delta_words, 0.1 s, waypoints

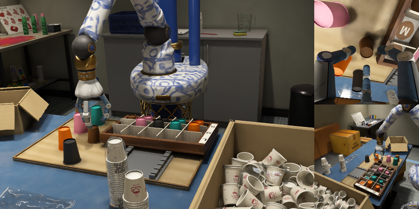R -239 460 1127, 0 100 0, 82 -1 -58, 54, tips 0 -35 147, 30 17 147, -30 17 147. Base. Camera 546, -1 34 94, 100 4 0

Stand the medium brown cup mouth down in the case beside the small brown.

R down 4 tipaway 0 close 6t500504500i497499500m504497500 B500500500
